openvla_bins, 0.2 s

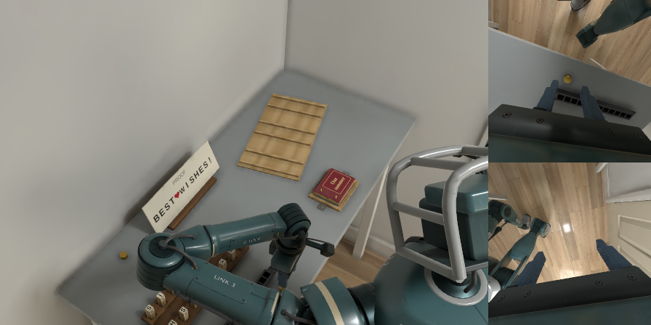R 579 107 1301, 0 69 72, 56 -60 57, 95. L 104 271 1234, 1 70 71, -46 64 -62, 42. Base. Camera 1155, 0 -69 -72

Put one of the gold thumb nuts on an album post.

128 128 128 128 128 128 221 126 143 143 129 125 125 97 128 128 128
